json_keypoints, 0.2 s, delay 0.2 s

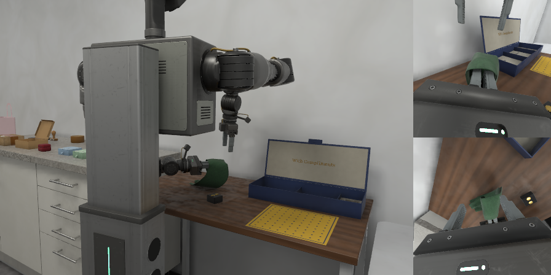R 555 -67 208, 14 11 -98, -77 -62 -18, 77. L 517 -17 123, 63 -78 -1, -75 -61 -25, 6. Base. Camera -773 -544 420, 91 40 -12, 41 -91 2
{"right": {"points": [537.9, -79.6, 326.5, 592.0, -36.6, 217.0, 517.5, -96.7, 199.8]}, "left": {"points": [440.9, 76.4, 124.6, 506.8, -24.7, 120.0, 526.4, -8.7, 126.7]}, "base": [0.0, 0.0, 0.000]}

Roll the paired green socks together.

{"right": {"points": [523.1, -61.1, 264.6, 579.4, -16.2, 155.6, 500.3, -80.1, 137.4]}, "left": {"points": [441.0, 76.7, 124.5, 507.1, -24.2, 120.0, 526.3, -8.7, 126.4]}}
